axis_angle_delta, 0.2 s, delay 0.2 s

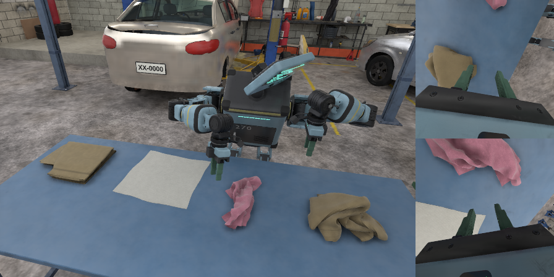R 644 -118 958, 26 -1 -97, 82 54 21, 44. L 496 232 1039, -2 0 -100, -100 -1 2, 50. Base. Camera 1420 2 1588, -84 -17 -51, -21 98 2

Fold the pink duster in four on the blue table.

right position: -6.4 -3.6 1.0; rotation: 0.13 0.78 -0.61 13.9
left position: 0.0 0.0 0.0; rotation: 0.12 -0.73 -0.67 0.1
